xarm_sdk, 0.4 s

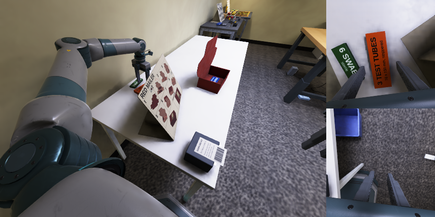R 558 -252 168, 0 0 -100, -1 -100 0, 36. L 637 602 51, 0 0 -100, -5 -100 0, 86. Base. Head 36 45. Camera 121 49 538, 57 41 -71, 59 -81 0
right.set_servo_cartesian([558.2, -251.8, 168.2, 179.9, -0.1, -0.7])
right.set_gripper_position(237)
left.set_servo_cartesian([637.3, 601.7, 51.5, -179.8, 0.0, -2.9])
left.set_gripper_position(574)
base.move(0.0, 0.0, 0.0)
head.move(35.9, 45.1)

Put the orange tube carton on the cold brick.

right.set_servo_cartesian([557.9, -252.0, 168.1, 180.0, -0.1, -0.7])
left.set_servo_cartesian([637.8, 601.4, 39.9, -179.8, -0.1, -2.9])
left.set_gripper_position(521)
